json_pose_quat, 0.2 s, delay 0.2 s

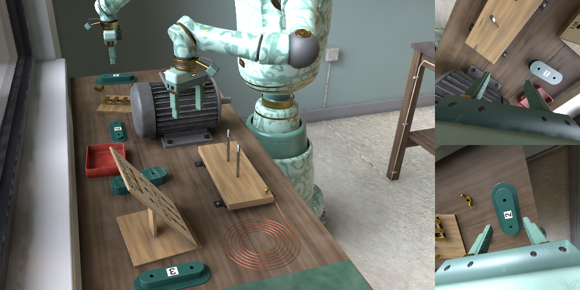R 593 -328 99, -1 0 -100, -12 -99 0, 65. L 451 395 177, 0 0 -100, 89 45 0, 73. Base. Camera 699 1516 716, -25 -83 -49, -96 28 0
{"right": {"position": [0.593, -0.328, 0.099], "rotation": [0.001, -0.998, 0.060, 0.004], "gripper": 0.065}, "left": {"position": [0.451, 0.395, 0.177], "rotation": [0.002, 0.526, 0.851, 0.000], "gripper": 0.073}, "base": [0.000, 0.000, 0.000]}

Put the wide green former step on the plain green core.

{"right": {"position": [0.593, -0.329, 0.092], "rotation": [0.001, -0.998, 0.060, 0.002]}, "left": {"position": [0.450, 0.395, 0.177]}}
